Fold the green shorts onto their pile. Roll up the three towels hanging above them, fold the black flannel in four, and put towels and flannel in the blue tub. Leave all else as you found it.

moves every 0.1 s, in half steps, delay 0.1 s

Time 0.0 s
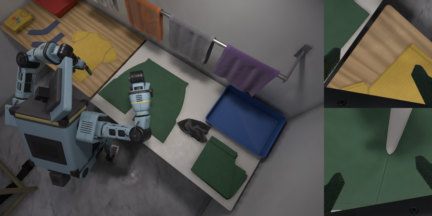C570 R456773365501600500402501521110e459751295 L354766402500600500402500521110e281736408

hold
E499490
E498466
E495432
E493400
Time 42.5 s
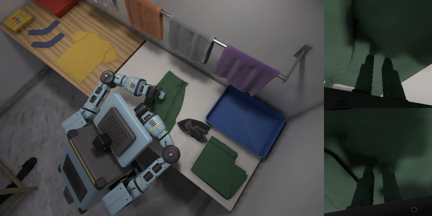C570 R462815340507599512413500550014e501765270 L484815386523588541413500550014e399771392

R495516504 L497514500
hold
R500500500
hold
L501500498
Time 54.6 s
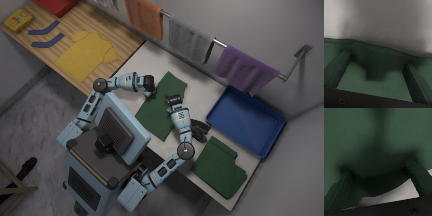C570 R508818350500600500561500580083e522767274 L466818382501600500561499579084e389771378

hold
R500506500499500499490 L500504500499500501490
R500506500499500499490 L500504500499500501490
hold
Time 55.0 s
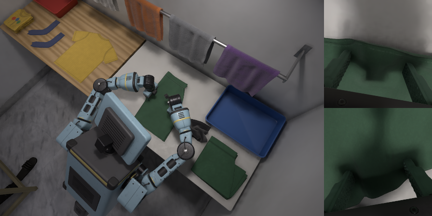C570 R508818350500600500561500580074e521767275 L466819382500600500561500579074e389771378

hold
R503504500500500500491 L500502500500500500491
hold
R501506499500500500503 L499502501500500500503
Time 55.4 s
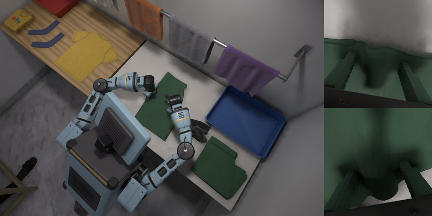C570 R508818350500600500561500580065e521767275 L466818382500600500561500579065e389771378

hold
hold
R501506501499500501490 L501504501500500500490
R501506501499500501490 L501502501500500500490
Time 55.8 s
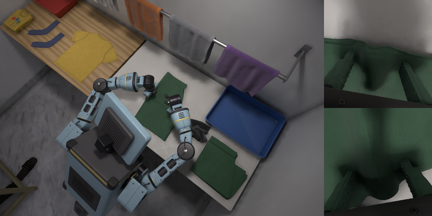C570 R508818350500600500561500580066e522767274 L466819382501600500561500579068e389771378

L500502500499500501490
R501506499499500499500
hold
hold
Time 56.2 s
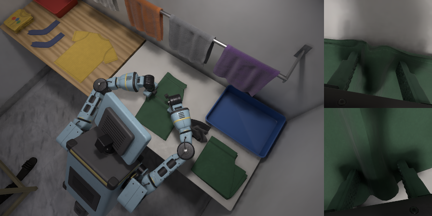C570 R508818350500600500561500580058e521767275 L466818382500600500561500579059e389771378

R500506500500500500490 L500502500501500501490
R500504500500500500490 L500502500501500501490
R501506499500500500503 L500502500500500500503
hold
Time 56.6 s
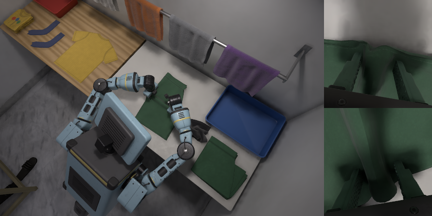C570 R508818350500600500561500580052e522767275 L466818382500600500561500579049e389771378

hold
R500506500499500499490 L501502501500500500490
R500506500499500499490 L500504503500500500490
hold
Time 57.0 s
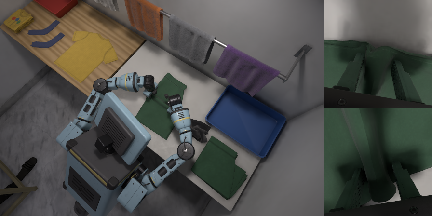C570 R508818350500600500561500580042e522767274 L466818382500600500561500579042e389771378

L500502500
R503506500499500501492 L500502500500500500490
L500502500500500500490
hold
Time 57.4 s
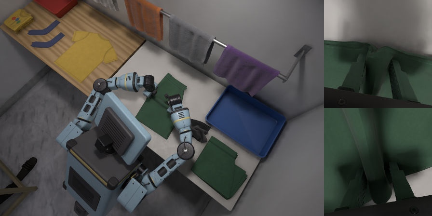C570 R508818350500600500561500580034e521767275 L466818382501600500561500579033e389771378

L500502500499500501503
R501506499500500500490 L499502501499500501493
R501506499500500500490 L501504501500500500490
R500506500499500499503
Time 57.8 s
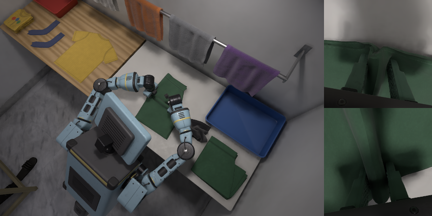C570 R508818350500600501561500580025e522767274 L466818382500600500561500579026e389771378

hold
L499502501
R501504499500500500490 L500502500500500500490
R500504500500500500490 L501502501500500500490
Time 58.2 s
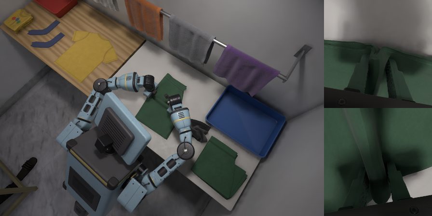C570 R508818350500600500561500580023e522767275 L466818382500600500561500579022e389771378

L501502501500500500497
R501506501
R501506501500500500491 L499504501500500500491
R500506500500500500491 L499504501500500500490
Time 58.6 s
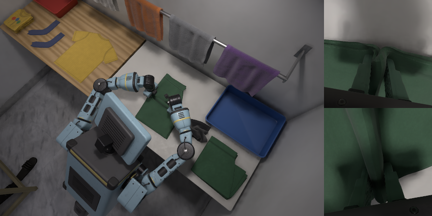C570 R508818350500600500561500580013e522767275 L466818382500600500561500579020e389771378

R501506499499500501495 L499504501500500500493
R501506499497500500495 L500504503500500500494
L500504503500498503495
hold
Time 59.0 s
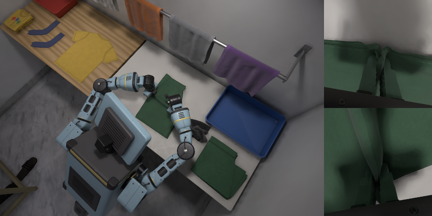C570 R508818350500600500561500580008e521767275 L466818382501600500561500579007e389771378

R503506500500500500500 L499506501500500500500
hold
hold
hold
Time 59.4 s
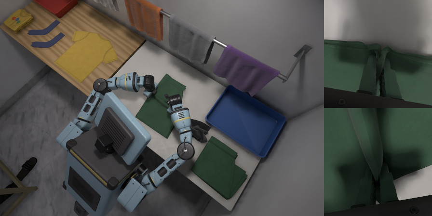C570 R508818350500600500560500580008e522767275 L466818382501600500561499579007e389771378

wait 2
R501488499 L499488501
R503470500 L499470501
R503458500 L499458501
R500456500 L499456501e503470494
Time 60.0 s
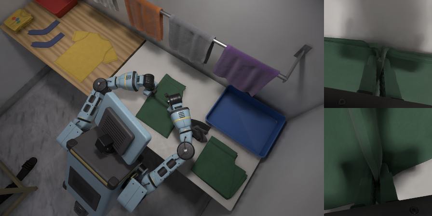C570 R508814350500600500561500580008e521766275 L466814382500600500561500579007e389770377

R500458500 L499456501
R501458499501500499500 L500458500
R500460497510500493500 L499458499508500494500
R500458497518500487500 L497458497518500487500
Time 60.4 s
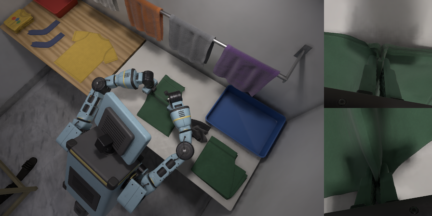C570 R508805350501600501561498580008e520761275 L466805382501600501561499579007e390764376

R498458496521500484500e513468468 L494458497523500483500
R496458496522500482500e511466467 L497458497523498483500
R498458496523500483500 L497458497523498483500
R498458496522500485500 L497458497523500483500
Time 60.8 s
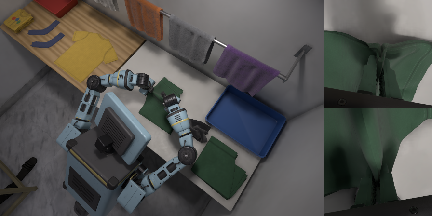C570 R508796349513598517559479578008e523755269 L466796381513598517559479578007e384759378

R498458496522500485500 L497458497523500483500
R498458496522500482500 L497458497523500483500
R498456496522500482500 L497456497523500483500e474474498
R498458496522500485500 L497458497521500484500
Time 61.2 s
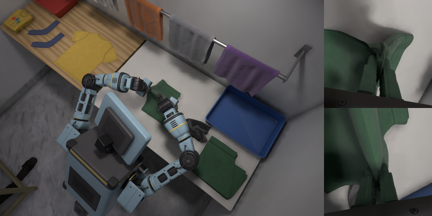C570 R507787348525591532555459573008e524750262 L465787380525591533555458572007e378755378

R497474497514500491500 L497474497512500490500
L497492500
hold
hold
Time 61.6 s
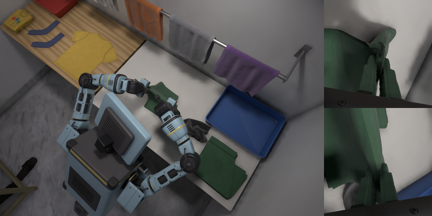C570 R507783348530587540552450569008e525748259 L465783380531587539552450569007e375752378

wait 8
R501496499 L500496500
R501488499501500499500e500498500 L500488500e506506503
R501474499e500494503 L499474499503500500500e509508502
R499462499e499488504 L497462500e510500501
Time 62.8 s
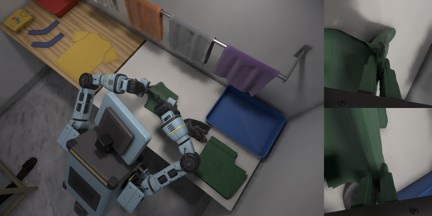C570 R507782348530587540552450569008e525748259 L465782380531587539553450569007e375753378

R499452499e497480503 L497452500e510490498
R500444500e494472503 L499446501e511482494
R501446499501502499500e493468502 L500450500e510478493
R501458499e494472500 L500460500e507478495
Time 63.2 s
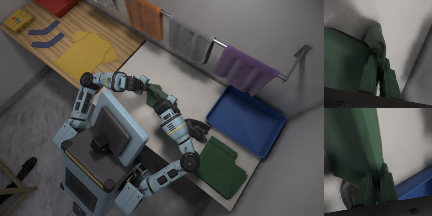C570 R507771348530587540552450569008e524743260 L464771380531586540553450569007e378751378

R500466500e497474500 L499464501e504480496
R501464501e496470499 L499462501e503476494
R500462500e496470499 L499464501e504474496
R500462500e496470499 L500462500e504474496
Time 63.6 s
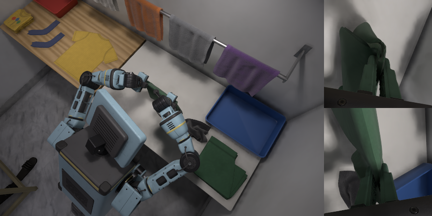C570 R507763348531586540552450569008e523737260 L464763380531586540553450569007e379746376

R500460500e496468499 L500460500e505474494
R501460499e496468499 L499460501e505474494
R503462500e497470500 L499462501e505476494
R501460501500500500500e496470502 L500460500e507476493
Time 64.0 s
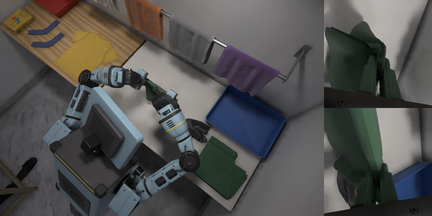C570 R507754348531586540552450569008e522730260 L464754380531586540553450569007e380740375

R501458501e496468502 L500458500e508474494
R500466500e497470500 L500466503e505478494
R500478500500500500500e499480499 L500480503e507490495
Re499496501 L499494501500498500500e510502495
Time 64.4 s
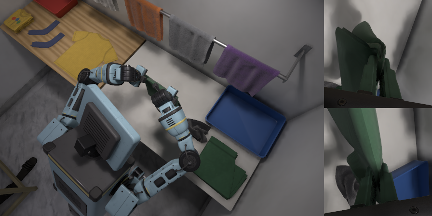C570 R507746348530587540553450569008e521724261 L465746380531586540553450568007e381735374

R503502500 Le507508498
L500496500500500500500
hold
hold
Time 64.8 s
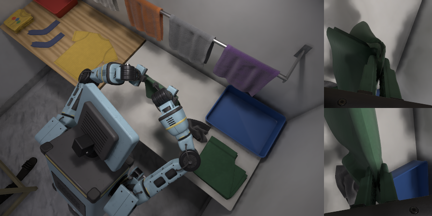C570 R507745348530587540553450569008e521723261 L465746380530587539553451569007e382736373

L499496501
hold
hold
hold
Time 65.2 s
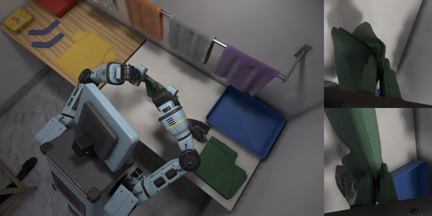C570 R507745348530587540553450569008e521723261 L465745380530587539553451569007e382736373

hold
hold
hold
hold
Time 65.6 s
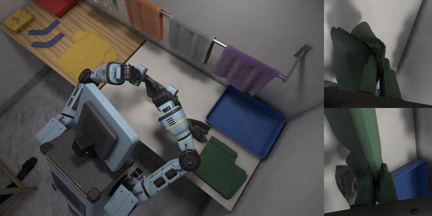C570 R507745348530587540553450569008e521723261 L465745380531587539553451569007e382736373

hold
hold
hold
hold
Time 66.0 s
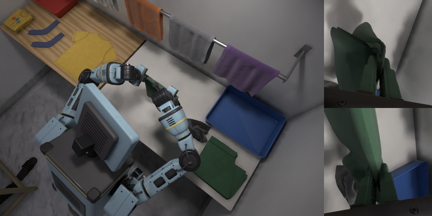C570 R507745348530587540553450569008e521723261 L465745380531587539553451569007e382736373

hold
hold
hold
hold
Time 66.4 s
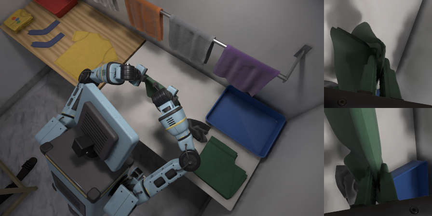C570 R507745348530587540553450569008e521723261 L465745380531587539553450569007e382736373

hold
hold
hold
hold
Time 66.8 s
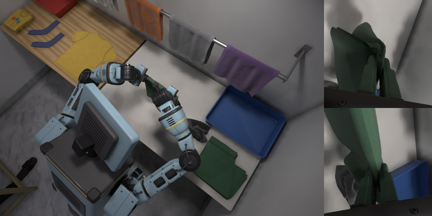C570 R507745348530587540553450569008e521723261 L465745380531587539553450569007e382736373

hold
hold
hold
hold
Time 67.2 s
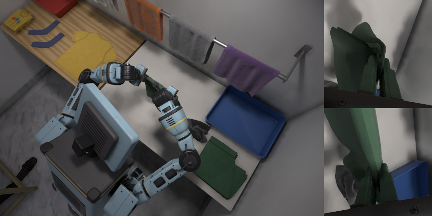C570 R507745348530587540553450569008e521723261 L465745380531587539553450569007e382736373

hold
hold
hold
hold
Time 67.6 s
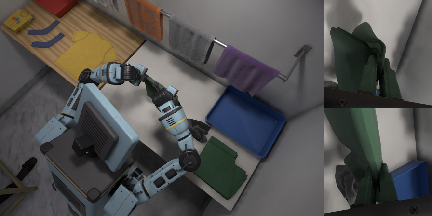C570 R507745348530587540553450569008e521723261 L465745380531587539553450569007e382736373

hold
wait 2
L499500499
R500500497
Re501496499 L499500501e497494500
